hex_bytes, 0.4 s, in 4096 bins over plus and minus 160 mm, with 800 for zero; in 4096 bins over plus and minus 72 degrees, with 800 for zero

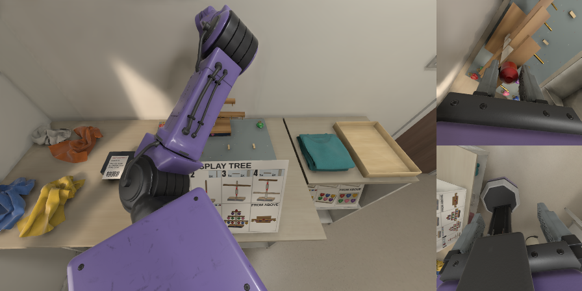R 377 319 -44, 0 100 0, 54 0 -84, 94. L -32 404 677, 0 100 0, 50 0 -87, 37. Base. Head 57 52. Camera 710, 0 78 62, 100 0 0

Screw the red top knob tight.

8008008008008008000008027FC8057FF8007FAC6F800800800800800
